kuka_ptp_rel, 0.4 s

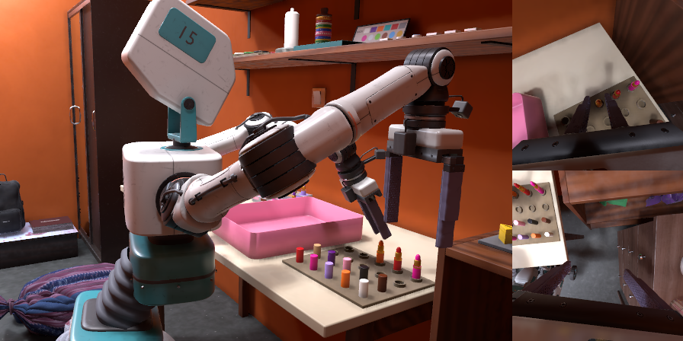R joints 156 64 -129 82 -68 115 -167, 389 -470 246, 0 0 -100, 0 -100 0, 128. L joints 113 -3 -105 71 89 -71 71, 589 -80 102, 50 -4 -87, -8 -100 0, 35. Torso joints 215. Base. Camera -87 -1075 463, 30 94 -17, 95 -30 2

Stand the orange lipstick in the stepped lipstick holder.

R: PTP_REL {A1 -0.05, A2 -0.10, A3 0.01, A4 -0.14, A5 0.03, A6 0.01, A7 -0.06}
L: PTP_REL {A1 -0.75, A2 -0.19, A3 -1.12, A4 0.25, A5 -0.50, A6 1.21, A7 0.70}
